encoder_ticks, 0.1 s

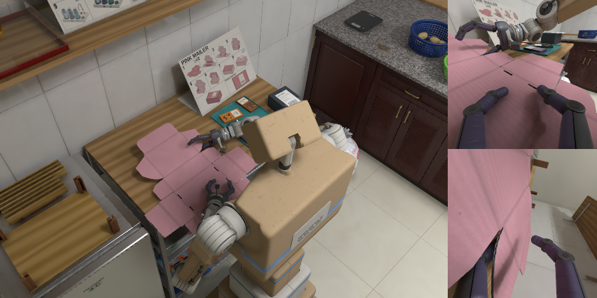R joints 54 18 -65 38 -24 44 25, 580 -73 66, 40 91 -12, -14 19 97, 32, tips 0 -26 146, 0 23 147. L joints 13 20 -65 101 7 -15 112, 364 -56 15, 58 -77 -25, -79 -61 3, 49, tips 0 34 146, 0 -32 146. Torso joints 522. Base. Camera -455 704 1484, 48 -46 -75, -69 -73 0
2664,2256,1308,2478,1778,2551,2332,32,0,-26,146,0,23,147,2194,2281,1307,3196,2124,1876,3318,49,0,34,146,0,-32,146,522,0,0,2048

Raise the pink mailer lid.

2655,2302,1298,2553,1796,2612,2263,29,0,-22,145,0,23,147,2199,2281,1312,3196,2105,1857,3345,50,0,34,146,0,-33,146,522,0,0,2048
